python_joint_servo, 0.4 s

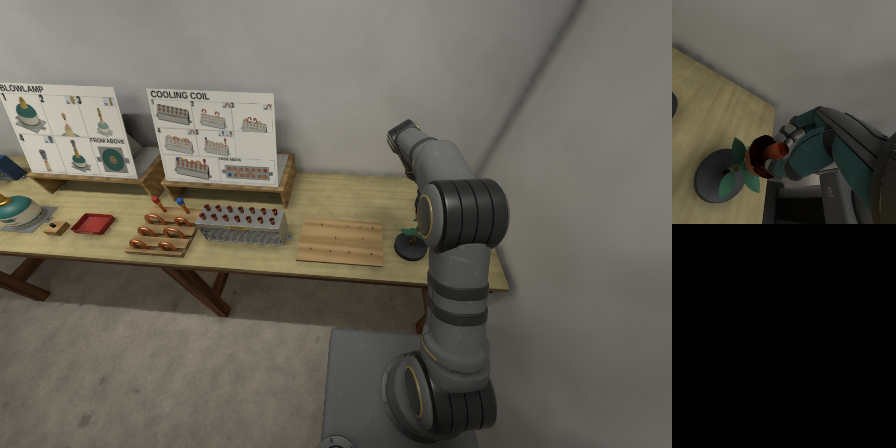R joints -10 32 -5 80 -29 88 125, 492 -55 217, 0 0 -100, -41 -91 0, 25, tips 13 21 105, 20 59 106, 5 58 105. Torso joints 567. Camera 14 165 731, 61 5 -79, 8 -100 0
arm.servo_j([-0.167, 0.559, -0.093, 1.403, -0.509, 1.533, 2.189])
arm.gripper.move(0.025)
arm.move_thumb(0.013, 0.021, 0.105)
arm.move_index(0.020, 0.059, 0.106)
arm.move_middle(0.005, 0.058, 0.105)
torso.move(0.567)

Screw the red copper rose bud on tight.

arm.servo_j([-0.124, 0.213, -0.039, 1.897, -0.772, 0.909, 1.620])
arm.move_thumb(0.012, 0.021, 0.105)
arm.move_index(0.020, 0.058, 0.106)
